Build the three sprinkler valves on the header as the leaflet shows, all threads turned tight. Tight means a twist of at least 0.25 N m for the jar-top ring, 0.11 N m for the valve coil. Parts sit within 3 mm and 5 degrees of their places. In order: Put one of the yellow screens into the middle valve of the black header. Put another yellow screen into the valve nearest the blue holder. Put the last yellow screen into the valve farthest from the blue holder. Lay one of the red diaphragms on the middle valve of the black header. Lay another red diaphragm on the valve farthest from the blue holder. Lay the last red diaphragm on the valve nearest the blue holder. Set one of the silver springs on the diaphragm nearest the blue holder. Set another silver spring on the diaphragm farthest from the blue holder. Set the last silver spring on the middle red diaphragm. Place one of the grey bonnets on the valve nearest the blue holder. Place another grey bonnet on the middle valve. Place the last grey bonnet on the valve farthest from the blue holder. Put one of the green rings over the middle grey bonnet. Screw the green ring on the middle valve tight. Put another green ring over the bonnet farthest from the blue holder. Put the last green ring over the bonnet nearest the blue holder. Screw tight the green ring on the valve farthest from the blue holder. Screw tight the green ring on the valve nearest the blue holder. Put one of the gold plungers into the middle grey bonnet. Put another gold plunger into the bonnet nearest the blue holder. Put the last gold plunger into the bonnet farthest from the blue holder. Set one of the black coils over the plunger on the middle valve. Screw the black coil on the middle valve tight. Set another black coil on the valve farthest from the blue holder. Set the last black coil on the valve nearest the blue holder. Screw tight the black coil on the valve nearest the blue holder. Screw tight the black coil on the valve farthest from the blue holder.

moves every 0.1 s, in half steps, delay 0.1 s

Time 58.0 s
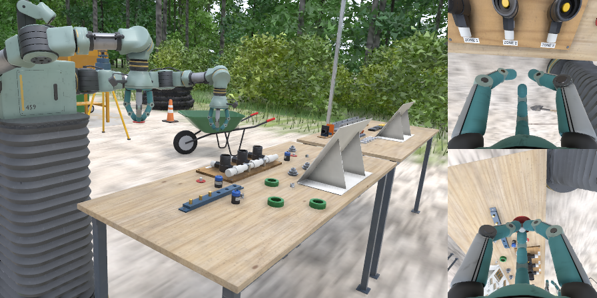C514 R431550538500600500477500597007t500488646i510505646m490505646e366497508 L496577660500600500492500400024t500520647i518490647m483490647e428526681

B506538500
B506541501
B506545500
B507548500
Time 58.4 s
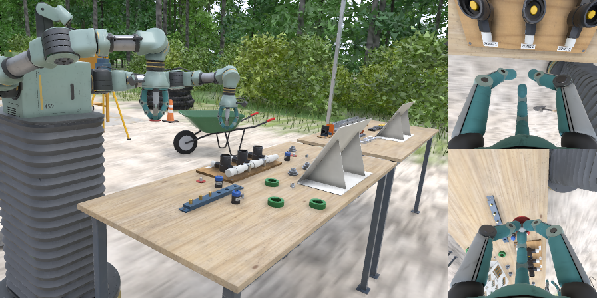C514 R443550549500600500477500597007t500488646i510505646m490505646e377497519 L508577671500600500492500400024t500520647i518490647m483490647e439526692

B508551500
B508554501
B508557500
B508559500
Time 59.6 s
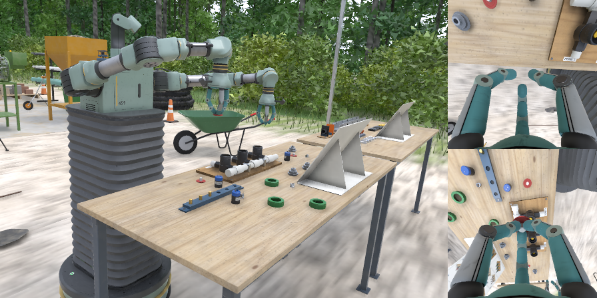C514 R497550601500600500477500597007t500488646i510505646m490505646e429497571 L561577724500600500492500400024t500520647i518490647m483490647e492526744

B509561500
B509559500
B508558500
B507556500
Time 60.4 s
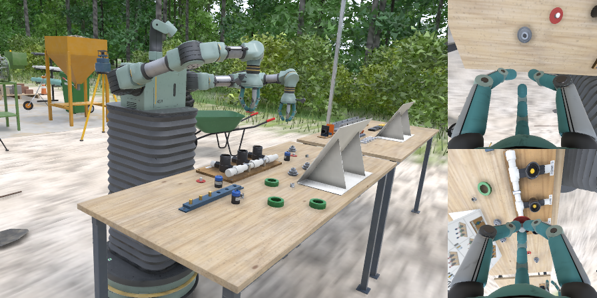C514 R531550635500600500477500597007t500488646i510505646m490505646e464497604 L595577758500600500492500400024t500520647i518490647m483490647e526526778

B506540500
B505536500
B505531501
B504527500
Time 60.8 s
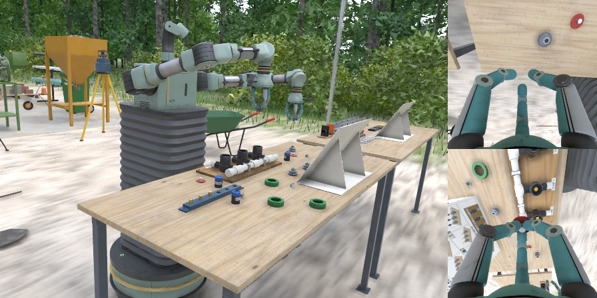C514 R543550647500600500477500597007t500488646i510505646m490505646e476497616 L607577769500600500492500400024t500520647i518490647m483490647e539526790

Rm514490491 B503523500
B502519500
B502514500
B502509500
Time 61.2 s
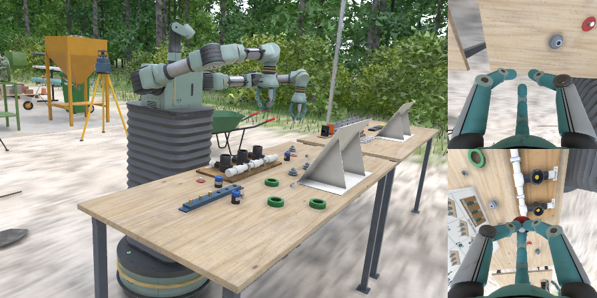C514 R550550653500600500477500597007t500488646i510505646m490504646e485497624 L614577776500600500492500400024t500520647i518490647m483490647e547526798

hold
hold
hold
hold
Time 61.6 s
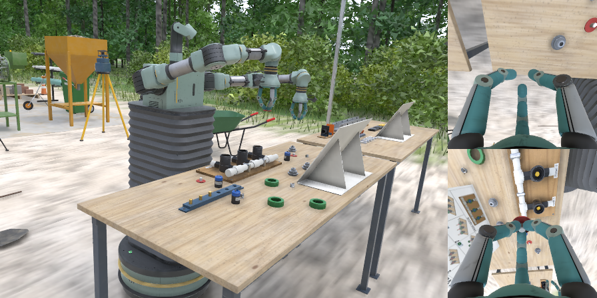C514 R551550654500600500477500597007t500488646i510505646m490504646e485497625 L615577777500600500492500400024t500520647i518490647m483490647e548526799

hold
hold
hold
hold
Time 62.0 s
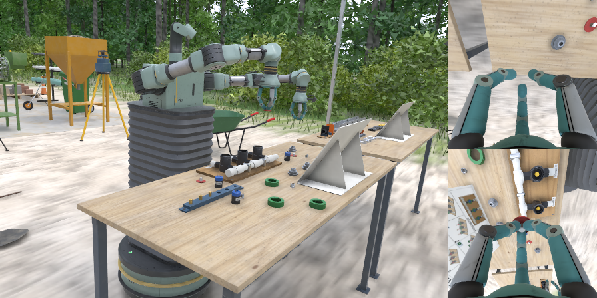C514 R551550654500600500477500597007t500488646i510505646m490504646e486497625 L615577777500600500492500400024t500520647i518490647m483490647e548526799

hold
E499500
E486502
E461506
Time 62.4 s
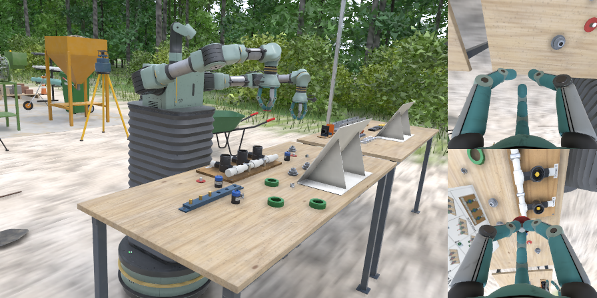C514 R551550654500600500477500597007t500488646i510505646m490504646e486497625 L615577777500600500492500400024t500520647i518490647m483490647e548526799

E427511
E394515
E371518
Ri487492492m515491490 E361520
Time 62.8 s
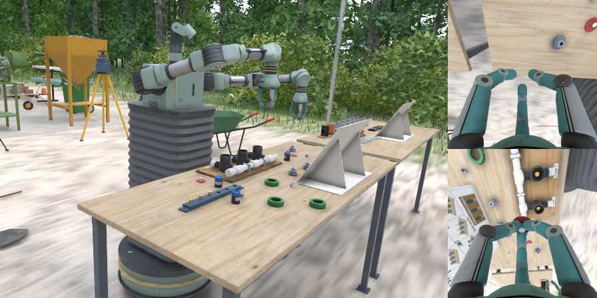C514 R551550654500600500477500597007t500488646i510505646m490504646e486497625 L615577777500600500492500400024t500520647i518490647m483490647e548526799

E366519
E386517
E418512
hold
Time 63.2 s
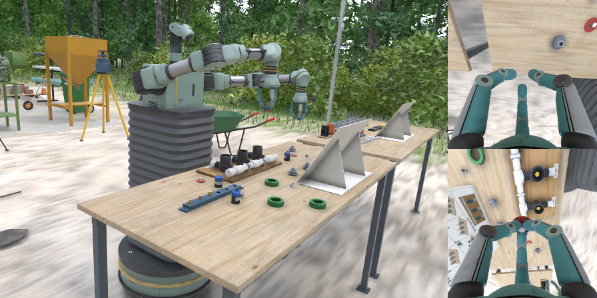C514 R551550654500600500477500597007t500488646i510504646m490504646e486497625 L615577777500600500492500400024t500520647i518490647m483490647e548526799

hold
hold
hold
hold
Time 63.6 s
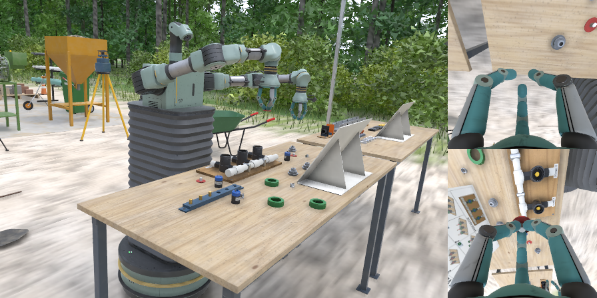C514 R551550654500600500477500597007t500488646i510504646m490504646e486497625 L615577777500600500492500400024t500520647i518490647m483490647e548526799

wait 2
R490510500 L494504489
R483524498 L492512476
R474540495503500500500 L487522452
R464550492 L484528432
R452560489 L479536408
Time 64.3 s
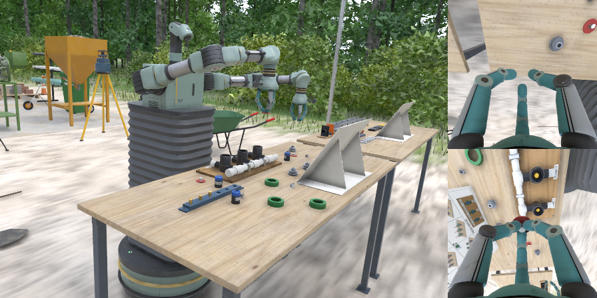C514 R549553654500600500477500597007t500488646i510504646m490504646e485499622 L614579773500600500492500400024t500520647i518490647m483490647e548527798

R442568489501500502500 L475542394
R435572487 L471548379
R432574489504500502500 L471550372
R433574488 L470552367
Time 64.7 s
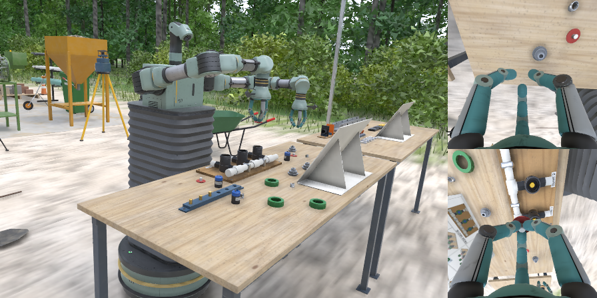C514 R540565652499600501477499597007t500488646i510504646m490504646e481506612 L611587756500600501492501400024t500520647i518490647m483490647e551530794

R436572488 L471554369
R446564488501500502500 L472554380
R454556492502500503500 L476552395
R468544494 L480550417
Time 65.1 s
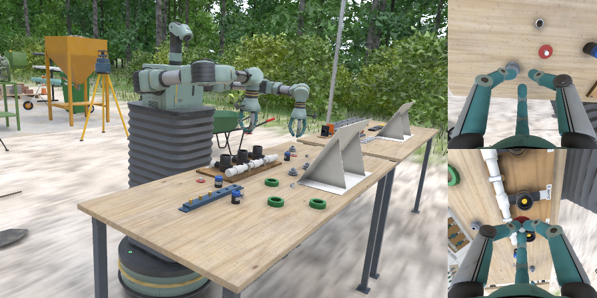C514 R529578650499600503477497597007t500488646i510504646m490504646e477515602 L606597733500600501492501400024t500520647i518490647m483490647e556535784

R476532498 L485548436
R487518500 L487544457
R493506500 L491538472
L492530483
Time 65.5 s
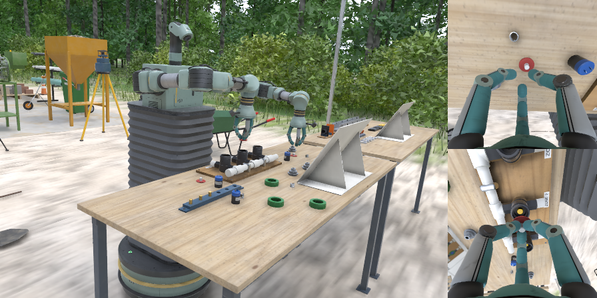C514 R525585649498600504477496597007t500488646i510504646m490504646e475520599 L603606721500600501492501400024t500520647i518490647m483490647e559540776

L496522491
L495512496
L497504500
R497498500502500499500
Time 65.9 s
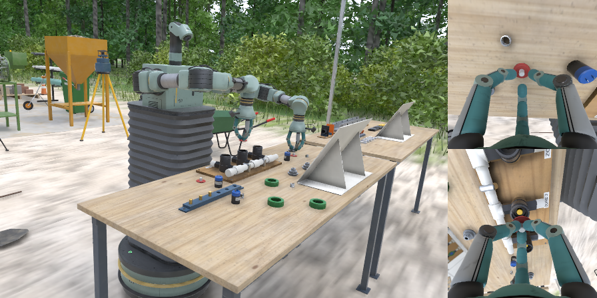C514 R525585649497600504477496597007t500488646i510504646m490504646e475520599 L603611718500600500492500400024t500520647i518490647m483490647e559543774

hold
R497498500
hold
hold
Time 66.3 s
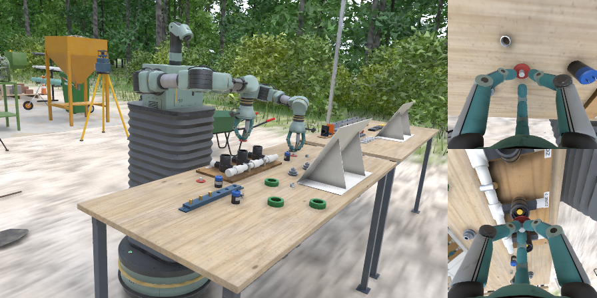C514 R525585649498600504477495597007t500488646i510504646m490504646e475520599 L603611719500600500492500400024t500520647i518490647m483490647e559543774

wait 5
R499508498 L494504502
R499520496 L492512503
R499536496 L492520506
R499544496 L494522505
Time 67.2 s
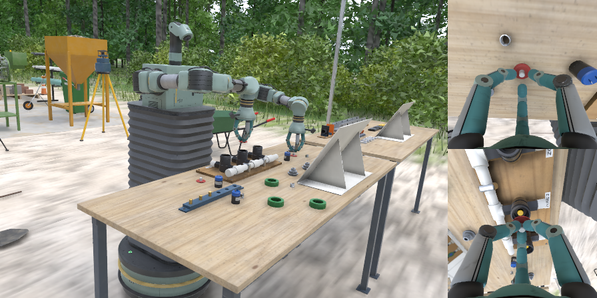C514 R525587649498600504477495597007t500488646i510504646m490504646e475521599 L602613719500600500492500400024t500520647i518490647m483490647e559543774

R499546498 L495522504
R497540500 L496520501t500495500i496502500m504502500
R496532501 L496516501m505503500
R497522500 L497510500t500494500i496502500m505503500
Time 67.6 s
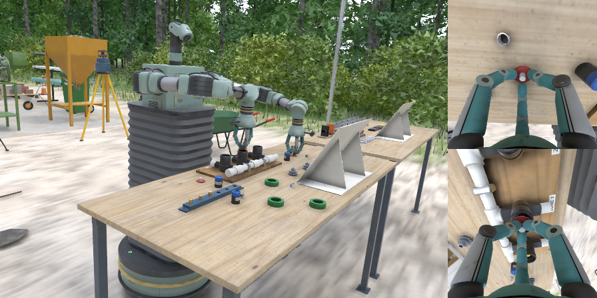C514 R526595649498600504477495597007t500488646i510504646m490504646e475526599 L602617720500600500492500400020t500518647i516491647m484491647e559545774

R497514500 Lt500494500i496503500m505503500
R497508500 Li496503500
R497504500 Lt500497499i497502499m504502498
Lt500493496i491505495m510506494
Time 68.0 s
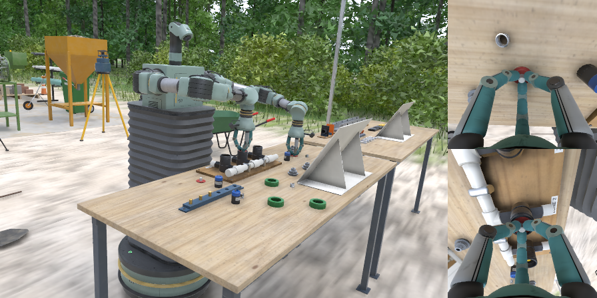C514 R526598648498600504477495597007t500488646i510504646m490504646e475529599 L602618720500600500492500400010t500512647i512493647m489493647e558546774

Lt500490494i487507492m514508491
Lt500491495i489506493m511507493
Rt500511494i487493492m515492491 Li488507493m512507493
Rt500508496i490494495m511494494 Lt500489494i485508491m515509491
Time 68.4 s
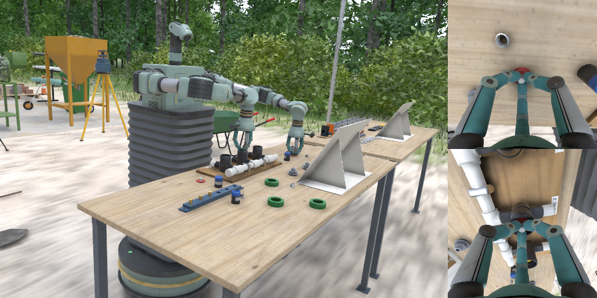C514 R526599648498600504477495597007t500488646i510504646m490505646e475529599 L602618720500600500492500400007t500510646i511494646m490494646e558546774

Rt500503499i497498498m504498498 L496488501
Rt500499500i501500500m499500500 L494480499
Rt500498500i502501500m498501500 L487468492
R497496500t500497500i502501500m497501500 L477462482
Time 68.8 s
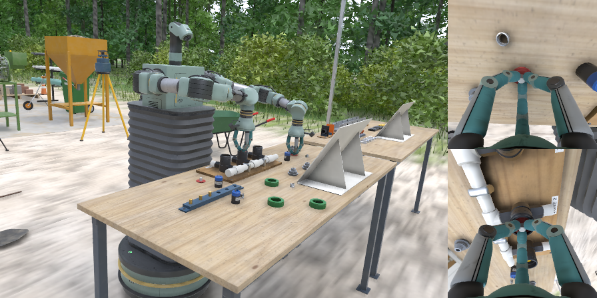C514 R526599648498600504477495597010t500487646i512505646m489506646e475529599 L602617720500600500492500400006t500510646i511494646m490495646e558545775

R497494500t500496500i503502500m497502500 L456454465
R497488500t500494500i505503500m495503500 L437450450
R497478500t500494500i504503500m496503500 L417444433
R495468496t500495501 L401442419
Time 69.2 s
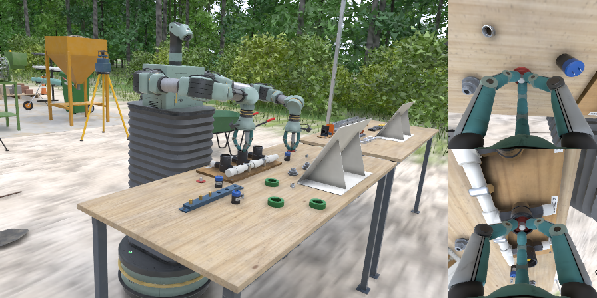C514 R526598649498600504477495597019t500482646i515507646m485508646e475529599 L594609713500600500492500400006t500510646i511494646m490495646e559543775

R487466490t500499501i501502501 L389440409
R479468478 L378440402
R463472461497500500500t500501500i501501500 L376440398
R448476441 L376442398
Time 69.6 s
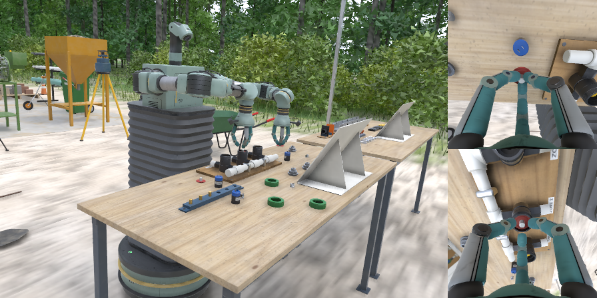C514 R524592646498600504477495597024t500479647i517510647m483509646e474525597 L575599698501600500492500400006t500510646i511494646m490495646e561540768

R430484420 L382444404
R416490403499500498500 L388448412
R405500391 L405454424
R399506383 L421460439
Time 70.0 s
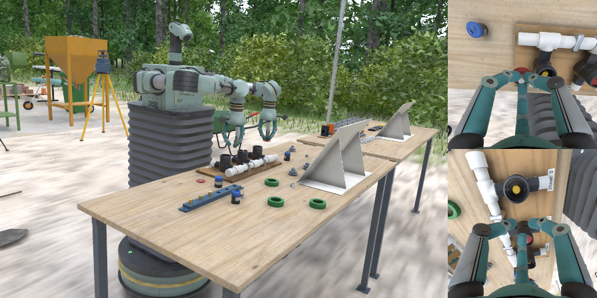C514 R512590632499600503477497597024t500480647i518510646m483509646e462522587 L555590681501600500492500400006t500510646i511494646m490495646e564538752

R395516381497500500500 L445468457
R398522382 L462476473
R406532393 L480486487498500501500
R419540409
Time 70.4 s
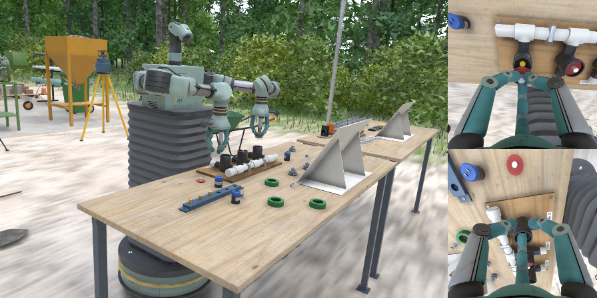C514 R494593611500600502477498597024t500480647i518510646m483509646e439523574 L545585674500600500492500400006t500510646i511494646m490495646e564535741

R436550428497500500500
R451554445
R465552461
R476550475497500500500
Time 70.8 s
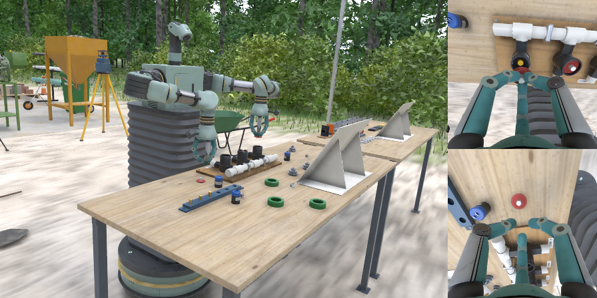C514 R483602599500600501477499597024t500480647i518510646m483509646e422527569 L545585673500600500492500400006t500510646i511494646m490495646e564535740

R486544488
R492536496497500500500
R496522498
R498510501
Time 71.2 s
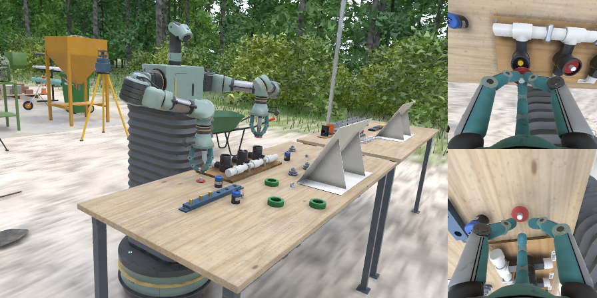C514 R481610596500600500477500597024t500480647i518510646m483509646e419532569 L545585673500600500492500400006t500510646i511494646m490495646e564535740

R498502501
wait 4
R502496503 L500498503
hold
hold
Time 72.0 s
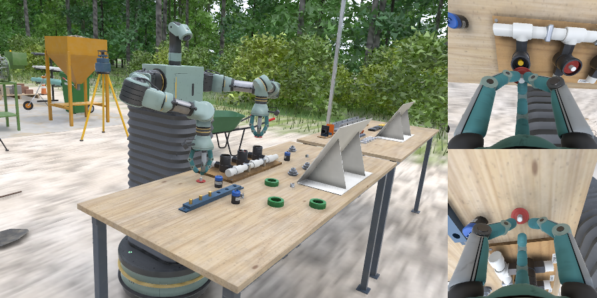C514 R481611596500600500477500597024t500480647i518510646m483509646e419533569 L545585673500600500492500400006t500510646i511494646m490495646e564535740

hold
hold
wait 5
R496506498 L500508503
R494514492 L501520504
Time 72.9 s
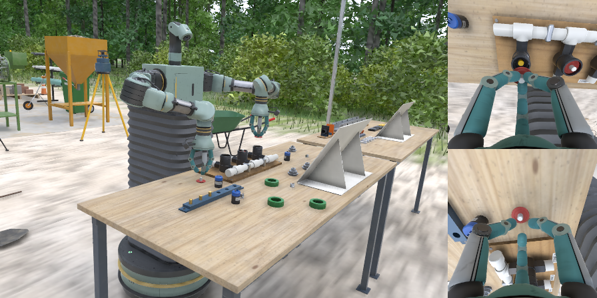C514 R481611596500600500477500597024t500480647i518510646m483509646e419532569 L545585673500600500492500400006t500510646i511494646m490495646e564535741

R494522489 L501536504
R496524491 L501546504e496540501
R498524497 L500546503e496538501
R497522500t500504500i497498500m503499500 L500540503
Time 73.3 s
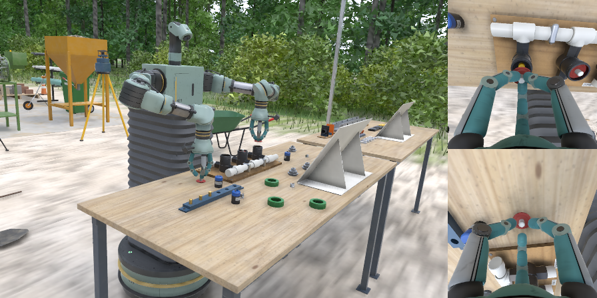C514 R481615594500600500477500597024t500480647i518510646m483509646e418534569 L546592674500600500492500400006t500510646i511494646m490495646e564539741

R500516503t500505500i492495500m504498500 L500530503
R500512503t500505500i496498500 L500524503
Rt500505500i496498500m504498500 L498516501
Rt500505500i497498500m504498500 L498510501
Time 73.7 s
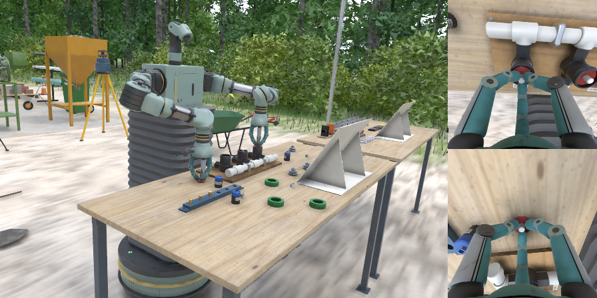C514 R481618594500600500477500597014t500485647i513507646m486508646e419536569 L546598674500600500492500400006t500510646i511494646m490495646e563544742

Rm504498500
R498496501t500503498i496498498m504498498 L498500501
R498488501t500507496i490495494m509494494
R500476503t500511494i486492491m513492491
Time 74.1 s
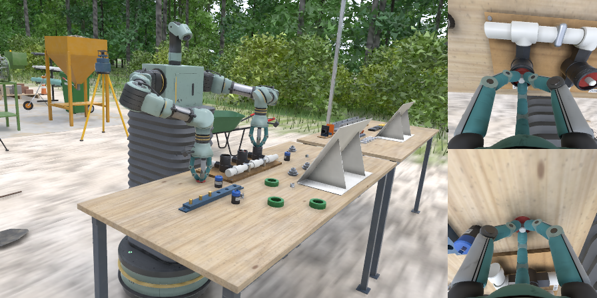C514 R481618594500600500477500597009t500488646i511506646m489507646e419537569 L546599674500600500492500400006t500510646i511494646m490495646e563545742

R504454509m514492491 Li484508490m515508491
R513436520t500511494i486492491
R528420537
R544410555t500509495i488494493m512493493
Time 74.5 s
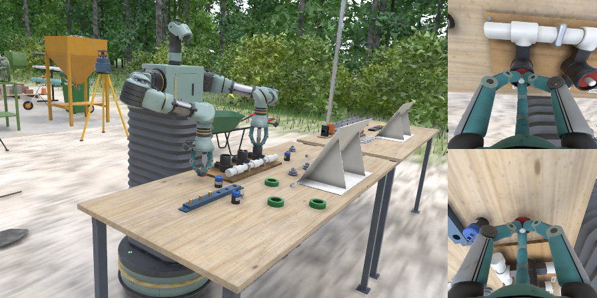C514 R482611596500600500477500597007t500489646i510505646m489506645e419533569 L546599674500600500492500400006t500510646i511494646m490495646e563545742

R559406571t500507497i491495495m509495495
R567410585e599448528
R571420591m509494495
R571434591t500507496
